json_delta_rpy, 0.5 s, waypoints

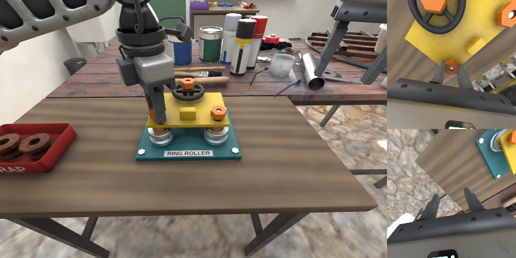R 387 -258 986, 0 0 -100, 43 90 0, 60. L 390 76 899, 0 0 -100, -85 -52 0, 29. Base. Head 0 43. Camera 123 0 1100, 73 0 -68, 0 -100 0

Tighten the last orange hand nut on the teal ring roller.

{"right": {"position": {"x": -0.1, "y": 0.2, "z": 0.1}, "rotation": {"roll": 0.1, "pitch": 0.3, "yaw": 0.0}}, "left": {"position": {"x": -1.0, "y": 0.1, "z": 0.4}, "rotation": {"roll": 0.0, "pitch": 0.1, "yaw": 1.2}, "grip": 0.40}}
